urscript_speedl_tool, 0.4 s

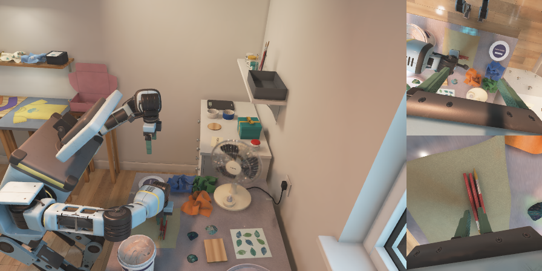R -138 1097 983, 0 100 0, 100 0 -3, 18. L -190 723 1099, 0 100 0, 3 0 100, 110. Base. Camera 1129, 3 52 86, 100 -6 0

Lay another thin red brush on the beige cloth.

speedl(in_tool([0.000, 0.000, -0.055, 0.00, 0.00, 0.00]), a=5) # right
rq_move(213) # right
speedl(in_tool([0.000, 0.000, 0.000, 0.00, 0.00, 0.00]), a=5) # left
rq_move(0) # left
set_base([0.000, 0.000, 0.000])
